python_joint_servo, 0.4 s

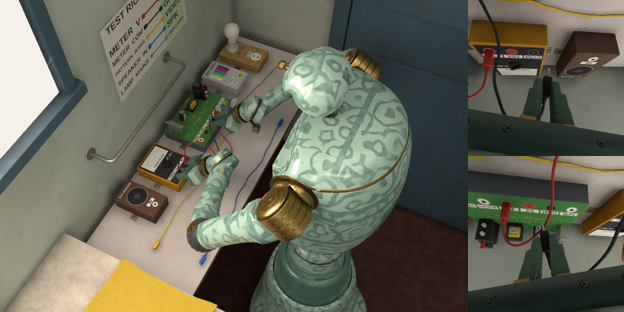R joints 32 45 -69 102 10 -59 75, 494 -215 117, 75 6 -65, -26 94 -21, 12. L joints 45 12 -86 87 23 -97 109, 486 35 123, 74 12 -66, 2 98 20, 12. Torso joints 437. Base. Camera -170 820 1684, 28 -49 -82, -89 -46 -3
right.servo_j([0.563, 0.777, -1.210, 1.773, 0.181, -1.029, 1.309])
right.gripper.move(0.012)
left.servo_j([0.782, 0.213, -1.506, 1.514, 0.404, -1.700, 1.895])
left.gripper.move(0.012)
torso.move(0.437)
base.move(0.000, 0.000, 0.000)

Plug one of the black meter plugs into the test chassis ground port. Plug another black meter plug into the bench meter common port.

right.servo_j([0.585, 0.734, -1.190, 1.592, 0.160, -0.717, 1.321])
right.gripper.move(0.000)
left.servo_j([0.816, 0.184, -1.537, 1.348, 0.286, -1.392, 1.991])
left.gripper.move(0.000)
